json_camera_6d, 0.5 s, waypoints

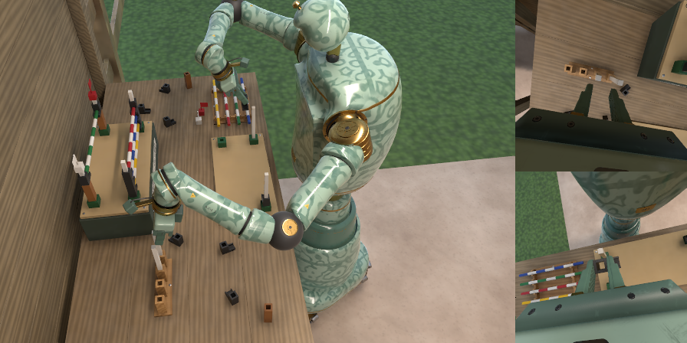R -46 -253 1532, 50 53 68, 13 73 -67, 21. L -256 165 1160, -27 67 69, -13 -73 67, 30. Base. Camera 1188, 0 -67 -74
{"right": {"position": [-0.046, -0.253, 1.532], "rotation": [0.856, -0.423, -0.297, 0.132, 0.734, -0.666], "gripper": 0.021}, "left": {"position": [-0.256, 0.165, 1.160], "rotation": [-0.956, -0.090, -0.280, -0.126, -0.735, 0.666], "gripper": 0.030}, "base": [0.000, 0.000, 0.000]}

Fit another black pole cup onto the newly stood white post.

{"right": {"position": [-0.046, -0.254, 1.533], "rotation": [0.855, -0.422, -0.300, 0.127, 0.733, -0.669], "gripper": 0.013}, "left": {"position": [-0.263, 0.178, 1.163], "rotation": [-0.953, -0.097, -0.289, -0.129, -0.730, 0.671], "gripper": 0.030}, "base": [0.000, 0.000, -0.001]}
